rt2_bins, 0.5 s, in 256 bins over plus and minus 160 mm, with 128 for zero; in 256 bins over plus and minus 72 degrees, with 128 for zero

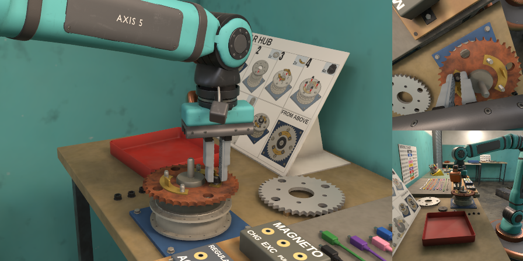R 563 139 107, 0 0 -100, -96 27 0, 12. Base. Camera 180 -513 438, 44 84 -32, 89 -46 0

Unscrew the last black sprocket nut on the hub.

0 128 128 128 128 128 234 254 128 128 128
